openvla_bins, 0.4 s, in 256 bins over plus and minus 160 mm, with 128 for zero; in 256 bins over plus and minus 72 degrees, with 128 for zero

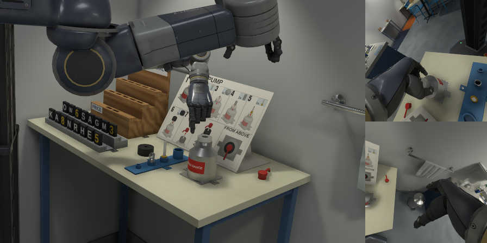R 168 -166 1135, -9 95 29, 97 2 23, 96, tips 15 -12 123, 21 106 124, 4 106 125, -13 107 122, -28 104 102. L 30 16 1438, -8 95 29, -5 -29 95, 23, tips 15 -20 124, 15 -72 125, 6 -44 69, -10 -40 61, -22 -40 55. Base. Camera 589, 8 -95 -29

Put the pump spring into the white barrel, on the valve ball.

128 128 128 128 128 128 255 128 128 128 128 128 128 128 128 128 128 128 128 128 128 128 67 150 155 128 128 128 60 128 128 128 128 128 128 128 128 130 128 128 130 128 128 129 128 128 128
